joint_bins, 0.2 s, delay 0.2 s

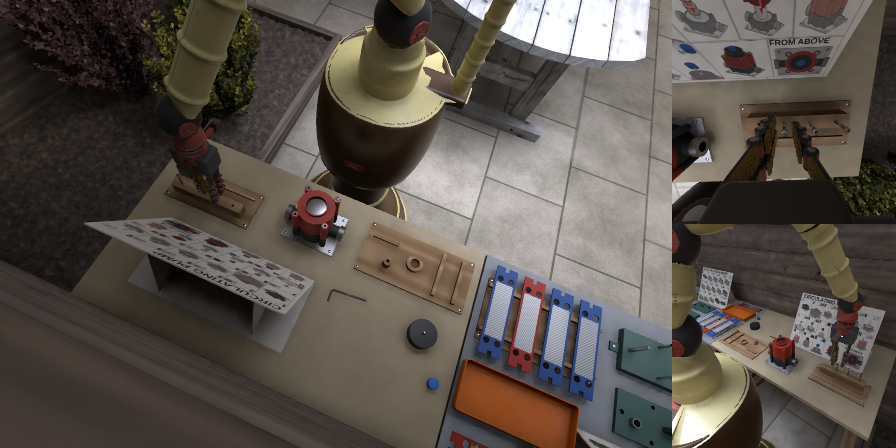R joints 33 18 36 93 0 33 -33, 485 -288 899, 0 0 -100, 0 -100 0, 24. Torso joints 260. Base. Camera 827 124 1756, -41 -9 -91, -39 92 8

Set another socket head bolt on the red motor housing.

128 128 128 128 128 128 128 0 128 128 128 128
